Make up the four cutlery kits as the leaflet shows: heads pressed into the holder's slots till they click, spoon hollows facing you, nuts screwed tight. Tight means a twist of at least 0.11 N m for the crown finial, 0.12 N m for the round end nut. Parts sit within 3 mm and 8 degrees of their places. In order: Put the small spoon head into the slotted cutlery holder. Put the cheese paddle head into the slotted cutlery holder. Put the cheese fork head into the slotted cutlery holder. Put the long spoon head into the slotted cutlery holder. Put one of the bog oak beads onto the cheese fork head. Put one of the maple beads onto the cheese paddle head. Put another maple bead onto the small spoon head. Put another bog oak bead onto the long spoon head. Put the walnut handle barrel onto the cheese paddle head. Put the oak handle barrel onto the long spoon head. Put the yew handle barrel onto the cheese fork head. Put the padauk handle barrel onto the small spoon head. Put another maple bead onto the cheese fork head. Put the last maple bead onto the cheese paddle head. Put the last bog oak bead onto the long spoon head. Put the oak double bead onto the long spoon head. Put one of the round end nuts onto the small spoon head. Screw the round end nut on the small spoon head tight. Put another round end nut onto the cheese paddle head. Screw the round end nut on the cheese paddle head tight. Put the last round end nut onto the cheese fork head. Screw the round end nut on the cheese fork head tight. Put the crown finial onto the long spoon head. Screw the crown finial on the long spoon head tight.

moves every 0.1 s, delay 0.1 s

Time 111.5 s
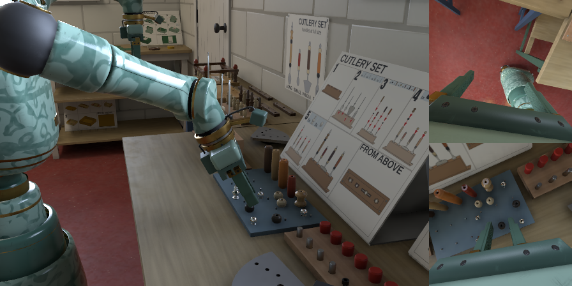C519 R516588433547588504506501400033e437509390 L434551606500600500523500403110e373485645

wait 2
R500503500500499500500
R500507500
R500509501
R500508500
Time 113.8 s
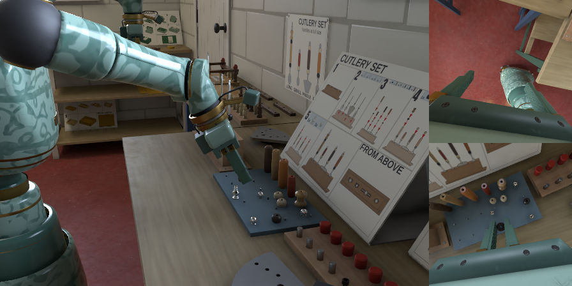C519 R512578446547588505509500400017e440506392 L434551606500600500523500403110e374485645

R486478549500498501500
R486477549500498500500
R486477548500498500500e524489524
R486477548500497501500
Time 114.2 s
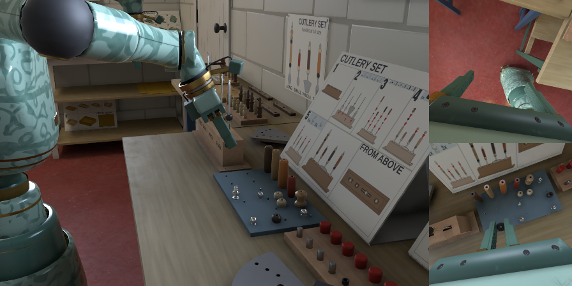C519 R506569464547588506511500401017e447504398 L434551606500600500523500403110e374485645

R486477548
R487478548500498501500
R488477549500498500500
R488477549500498500500
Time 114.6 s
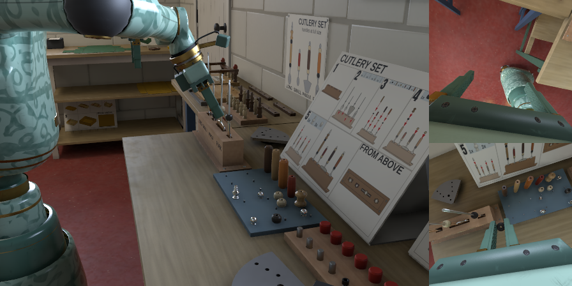C519 R500559486546589507515500401017e458499412 L434551606500600500523500403110e374485645

R489477549500497500500
R490477548500497500500
R490477548500498500500
R490477550500498500500
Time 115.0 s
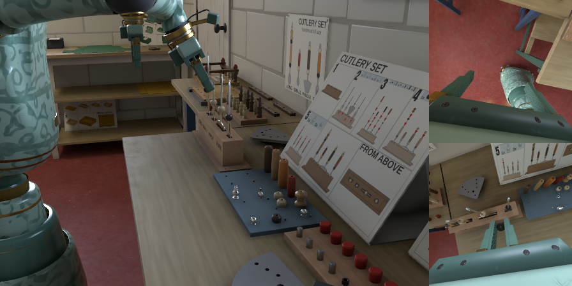C519 R495549507546589508518500402017e465491430 L434551606500600500523500403110e374485645

R490477550500498500500
R490477549501498500500
R492477547501498500500
R495478545500497500500
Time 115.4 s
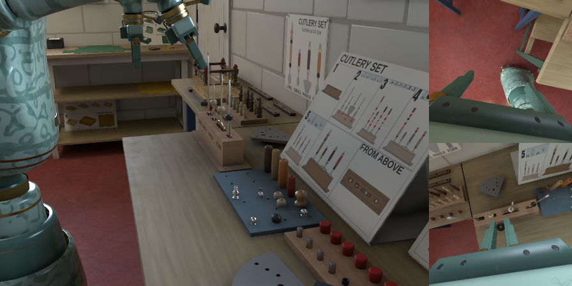C519 R490539530545589509521500402017e467484451 L434551606500600500523500403110e374485645

R499482540
R502486531501499500500
R504490521501499500500
R505493514
